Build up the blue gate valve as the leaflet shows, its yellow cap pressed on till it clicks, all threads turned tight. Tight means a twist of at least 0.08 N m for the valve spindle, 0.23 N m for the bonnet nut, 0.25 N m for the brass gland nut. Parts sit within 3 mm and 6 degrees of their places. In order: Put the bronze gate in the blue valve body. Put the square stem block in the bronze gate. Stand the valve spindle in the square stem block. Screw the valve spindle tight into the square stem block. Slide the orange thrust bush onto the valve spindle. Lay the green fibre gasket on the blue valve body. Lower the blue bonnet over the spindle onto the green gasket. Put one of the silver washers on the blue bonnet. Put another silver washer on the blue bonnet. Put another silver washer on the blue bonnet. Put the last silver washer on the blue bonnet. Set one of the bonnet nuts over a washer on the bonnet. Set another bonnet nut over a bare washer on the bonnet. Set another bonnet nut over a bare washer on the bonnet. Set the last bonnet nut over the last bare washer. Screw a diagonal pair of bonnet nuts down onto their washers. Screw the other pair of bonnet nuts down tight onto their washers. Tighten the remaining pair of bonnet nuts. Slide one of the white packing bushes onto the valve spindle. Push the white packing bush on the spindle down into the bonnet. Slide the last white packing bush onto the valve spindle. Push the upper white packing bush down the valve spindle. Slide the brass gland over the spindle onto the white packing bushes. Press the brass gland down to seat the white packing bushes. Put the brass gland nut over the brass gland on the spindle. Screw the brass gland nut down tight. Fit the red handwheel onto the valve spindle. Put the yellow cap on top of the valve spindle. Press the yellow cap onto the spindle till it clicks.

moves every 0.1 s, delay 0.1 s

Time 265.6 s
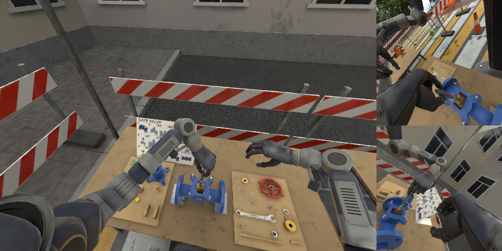C545 R569628328462589524425455547040t515519625i521574626m504575625r488575622l473577609e601619234 L517649325500600500427500568002t515466624i521442626m506456563r490459557l478458551e448618296

L499499498500530500500
Lt505480493r500499499
hold
hold
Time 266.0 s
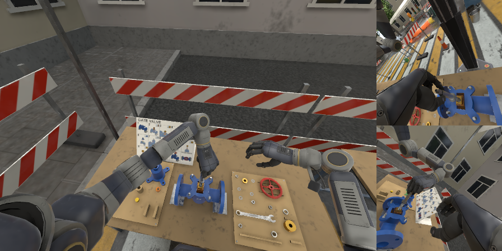C545 R568628328461589524425454547040t515519625i521574626m504575625r488575622l473577609e600619234 L517649325500600500466500594003t516466624i521442626m506455562r490458556l478458551e454610304

hold
Lt506480493
hold
hold
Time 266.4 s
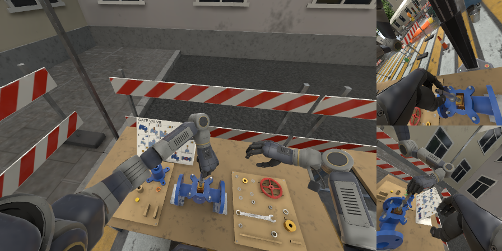C545 R569628328461589524425454547040t515519625i521574626m504575625r488575622l473577609e601619234 L517649325500600500465500594003t516466624i521442626m506455562r490457556l478458551e455610304

hold
hold
hold
L498498499t506480493
hold
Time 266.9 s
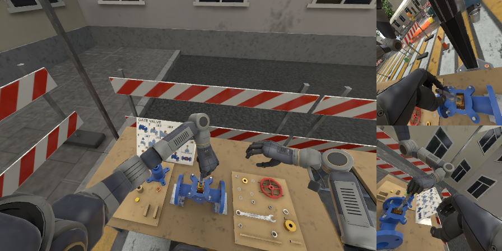C545 R569628328461589524425454547040t515519625i521574626m504575625r488575622l473577609e601619234 L517649325500600500465500594003t517466624i521442626m506455562r490457556l478458551e455610304

hold
hold
Lt503489497i498512496
L499499498500499500500t499500500i500501500
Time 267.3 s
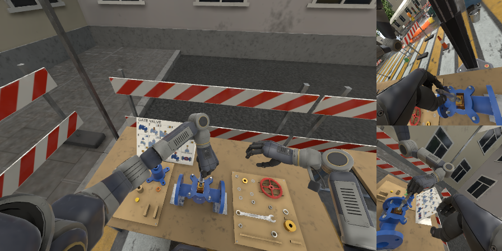C545 R569628328461589524425454547040t515519625i521574626m504575625r488575622l473577609e601619234 L517649325500600500465500594003t518466624i521442626m506455562r490457556l478458551e454610304

L499499499500498500500t500501500i501499500
L499499499500494500500t500502500i501497500
L499499499500476500500t501503500i501496500
L498500499501457500500t500505500i499494500m500501503r500501502l500501502
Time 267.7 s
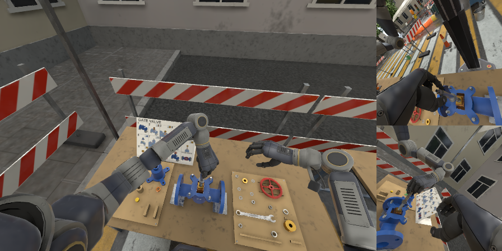C545 R568628328461589524425454547040t515519625i521574626m504575625r488575622l473577609e601619234 L517649325500600500456500590007t517469625i521439626m506455562r490457556l478458551e454611303

L497500500501450500500t499504500i497496500m500502507r500503503l501503503
L498499500500449499500t498502499i496497499m500502507r500502506l500502505
L499499499500448499500i496499499m500501507r500501504e487526458
L499499499500448500500t498500500i497500500m500500505l500500503
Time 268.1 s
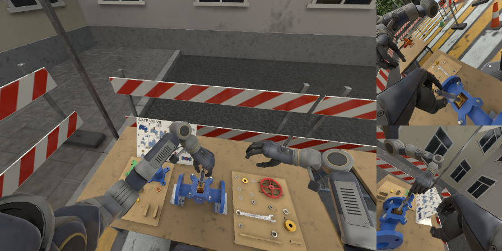C545 R569628328461589524425454547040t515519625i521574626m504575625r488575622l473577609e601619234 L517649326500600500406500534013t517473624i518434626m506457569r490460560l478461555e446623289

L499499499500448500500t499500500i498500500r500500502
L499500499500448500500m500500502r500500502l501500502
L499500499500449500500r500500502
L498500499500449500500r500500502l501500502
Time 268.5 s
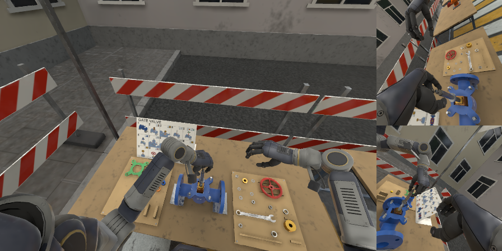C545 R569628328461589524425454547040t515519625i521574626m504575625r488575622l473577609e601619235 L517649326500600500410500456013t515473624i516434625m506457573r490460563l479461558e445632269

L498500498500448501500m500499501r500500502
L499500498500448501500r500500502l500500501
L500500499500449501500
L500501499500448501500
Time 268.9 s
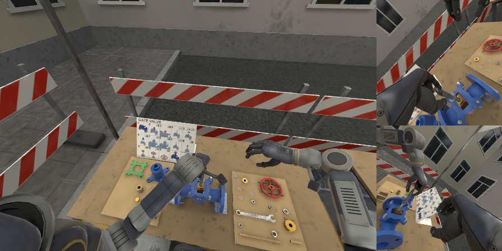C545 R569628329461589524425454547040t515519625i521574626m504575625r488575622l473577609e601619235 L516648326501600499468500405013t515473624i516434625m506456574r490460566l479461559e449634262

L499500499500448501500
L499499498500452501500
L500499498501470501500
L500499498
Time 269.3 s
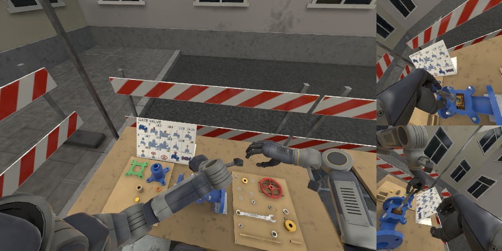C545 R569628328462589524425455547040t515519625i521574626m504575625r488575622l473577609e601619235 L516648325501600500539500408013t515473624i516434625m506456574r490460566l479461559e458630274

L498499498499498500500
L498499499499500500500
L499500499
L499500499
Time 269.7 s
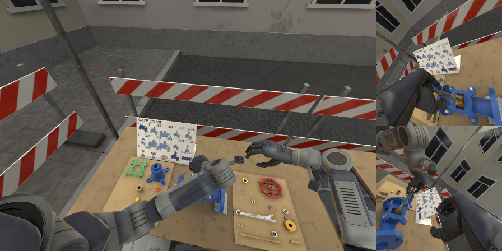C545 R568628328462589524425454547040t515519625i521574626m504575625r488575622l473577609e601619235 L516648325500600500543500410013t515473624i516434625m506456574r490460566l479461559e461630275

hold
hold
Lt500496500i500504500
L499500499i500505500
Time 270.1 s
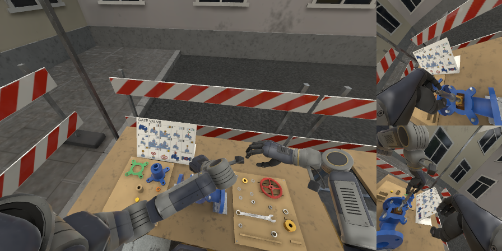C545 R568628328461589524425454547040t515519625i521574626m504575625r488575622l473577609e601619235 L516648325500600500542500409013t515473624i516434625m506456574r490460566l479461559e461630275

Lt500496500i500505500
Lt499496500i500505500
Lt499496500i500505500
L498500500500504500500
